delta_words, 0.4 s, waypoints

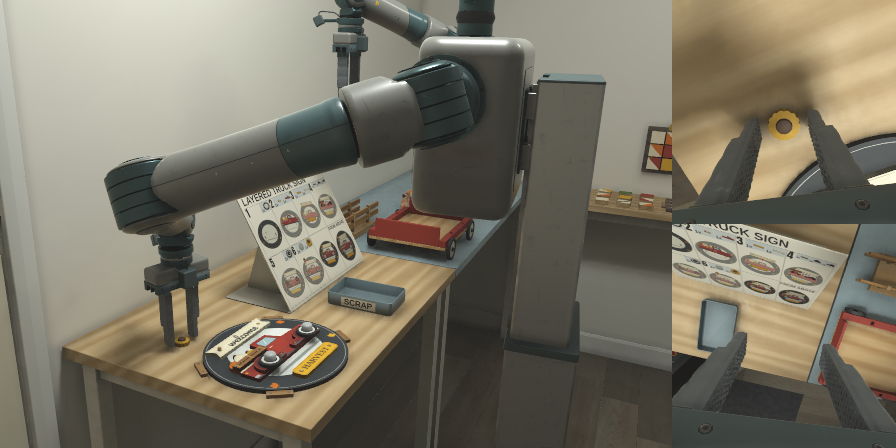R 35 157 1643, 0 100 0, 35 0 94, 75. L -317 615 1181, 0 100 1, 65 -1 76, 48. Base. Camera 636, 1 29 96, 100 -2 0

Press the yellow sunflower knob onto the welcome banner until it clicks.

R away 1 L down 4 tipaway 0 B500500500
